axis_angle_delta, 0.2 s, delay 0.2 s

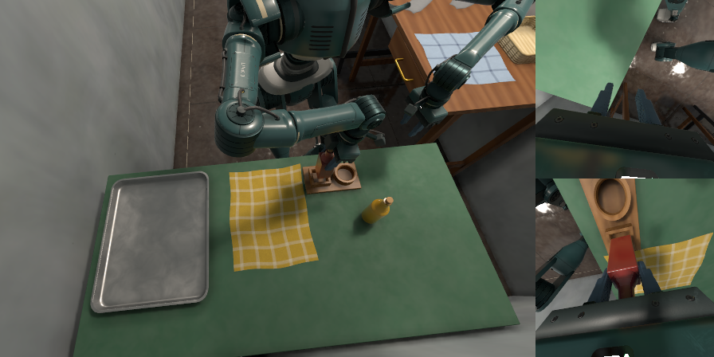R 353 -138 153, -8 -23 -97, 94 -35 0, 44. L 371 169 137, 0 0 -100, -98 18 0, 40. Base. Camera 593 -450 796, -38 18 -91, 47 88 -2

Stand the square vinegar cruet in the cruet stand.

right position: -0.4 0.5 -1.0; rotation: 0.19 0.21 -0.96 1.5; gripper: 3.4
left position: 0.0 0.0 0.0
base: 0.0 0.0 0.0
